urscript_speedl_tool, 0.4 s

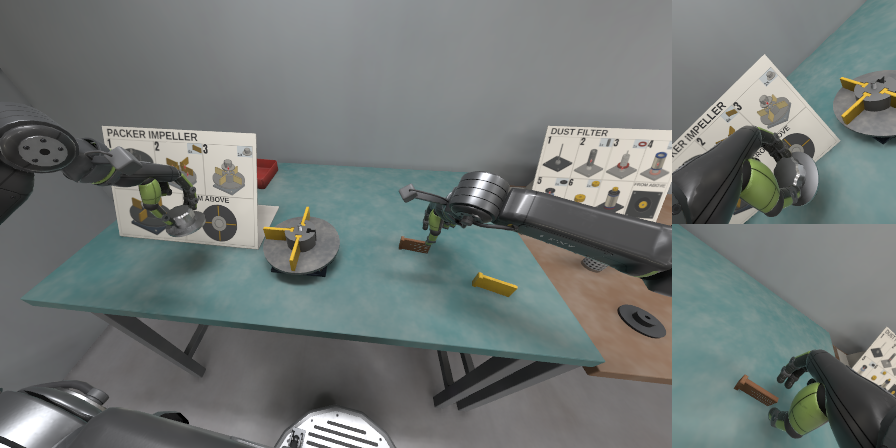R 233 397 391, 0 100 3, 28 -3 96, 35, tips 16 22 124, 24 72 125, 6 72 126, -10 40 66, -21 39 60. L -331 305 365, 0 100 -1, -24 -1 -97, 39, tips 16 -20 124, 25 -72 125, 6 -74 126, -10 -43 56, -22 -42 51. Base. Head 12 43. Camera 479, 0 68 73, 100 0 0

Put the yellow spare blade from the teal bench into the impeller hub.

speedl(in_tool([-0.258, -0.109, -0.033, 0.06, -0.03, 0.27]), a=5) # right
rq_move(162) # right
set_thumb([0.000, 0.000, 0.000]) # right
set_index([0.000, 0.000, 0.000]) # right
set_middle([0.000, 0.000, 0.000]) # right
set_ring([0.000, 0.000, 0.000]) # right
set_little([0.000, 0.000, 0.000]) # right
speedl(in_tool([0.001, 0.000, -0.001, 0.00, 0.00, 0.00]), a=5) # left
rq_move(191) # left
set_thumb([0.000, 0.000, 0.000]) # left
set_index([0.000, 0.000, 0.000]) # left
set_middle([0.000, 0.000, 0.000]) # left
set_ring([0.000, 0.000, 0.000]) # left
set_little([0.000, 0.000, 0.000]) # left
set_base([0.000, 0.000, 0.000])
set_head([0.00, 0.00])
